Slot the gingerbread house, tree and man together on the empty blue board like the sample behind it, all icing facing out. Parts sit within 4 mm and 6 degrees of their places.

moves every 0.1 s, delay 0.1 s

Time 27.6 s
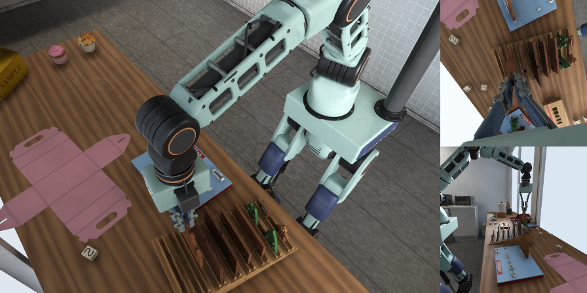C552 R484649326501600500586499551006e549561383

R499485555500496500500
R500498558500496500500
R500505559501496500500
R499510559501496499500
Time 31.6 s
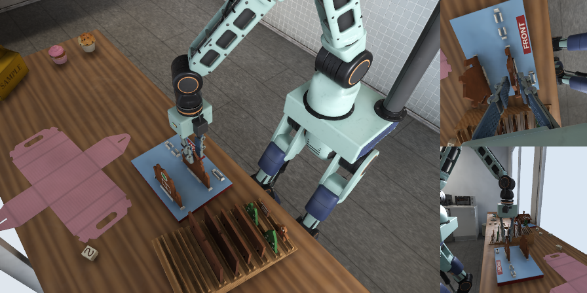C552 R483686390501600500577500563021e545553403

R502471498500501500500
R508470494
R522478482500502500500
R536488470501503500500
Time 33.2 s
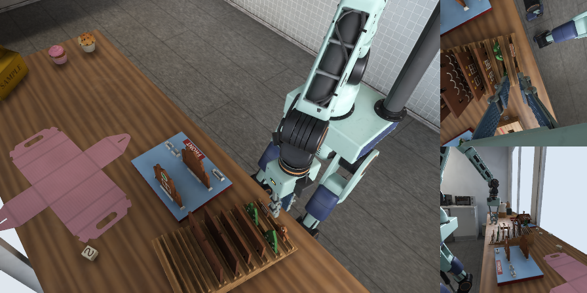C552 R542681342500600501587499550021e571548396

R505509495
hold
hold
hold
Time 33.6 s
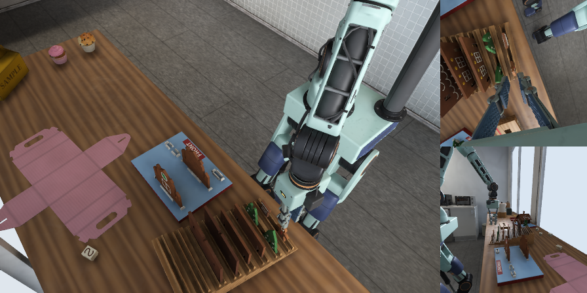C552 R544684340501600500587499550021e570549394

R499508502500501500500
R498517503
R499523503
R500524501500500501500
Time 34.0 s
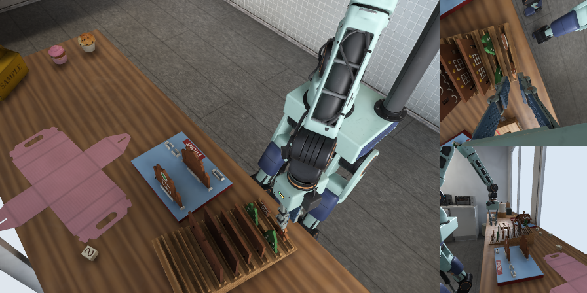C552 R544688341501600500587499549021e569551390

R500522500
R500520500
R500515500
R500509500
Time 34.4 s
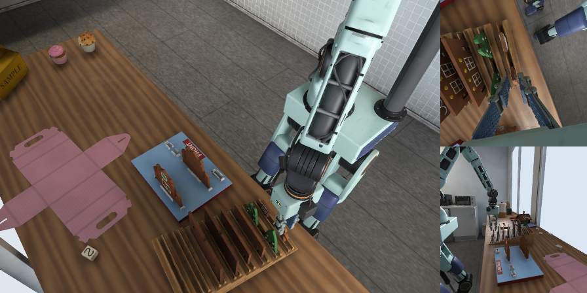C552 R544698341500600501587500549021e567555384

R500504500
hold
hold
hold
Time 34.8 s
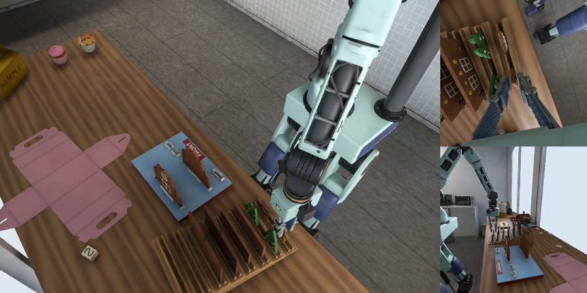C552 R544699341500600500587500549021e566555383

R500500500500500500485
hold
hold
hold
hold
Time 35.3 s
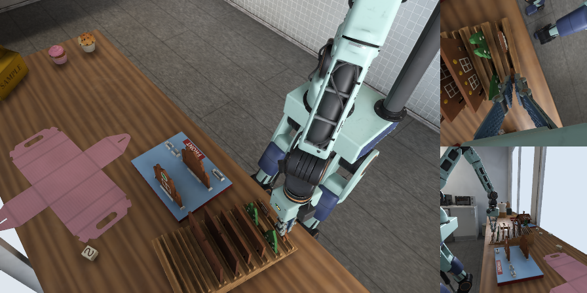C552 R544700341500600500587500549007e566555383

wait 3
R500490501
R499478502
R495466506
R488458512500498500500
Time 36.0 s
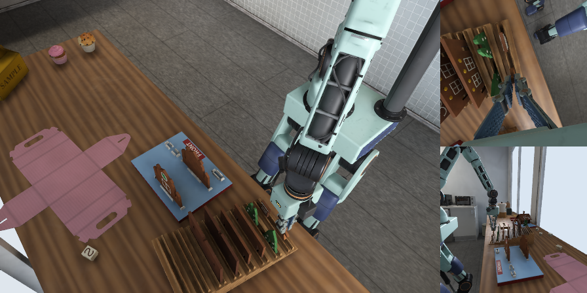C552 R543693342500600500587500549007e569551390

R478461525501497500500
R468470536501497500500
R461482543501496499500
R460492545500495499500
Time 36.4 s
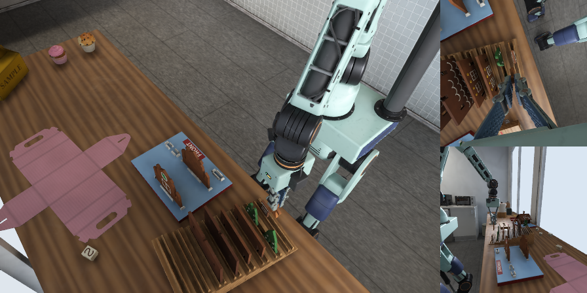C552 R532678353500600500585500552007e569546405

R459497546500495500500
R459500547501495501500
R459505546501496501500
R460512543501496500500
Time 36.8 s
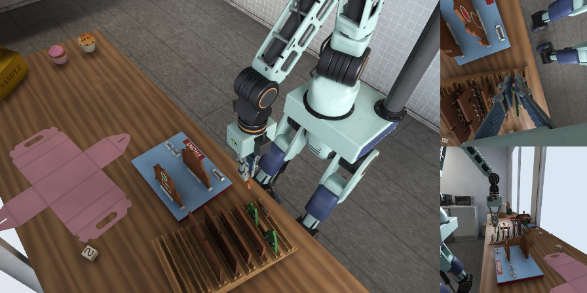C552 R515677373501600500581499559007e565546410

R465522538501496500500
R473531530501497501500
R484530518501498501500
R493524508
